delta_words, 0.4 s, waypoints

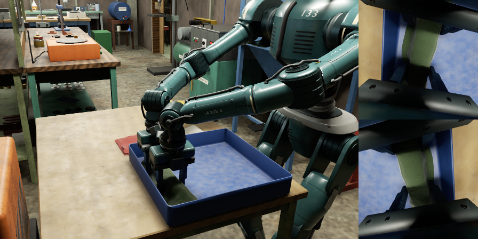R -53 497 850, 4 100 -7, -92 1 -40, 54. L -14 497 763, -2 100 8, 92 -1 38, 53. Base. Camera 518, 1 37 93, 100 -2 0

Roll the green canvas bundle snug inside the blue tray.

R right 6 down 2 away 4 tipright 1 close 1 L right 6 away 3 tipright 1 close 1 B500500500
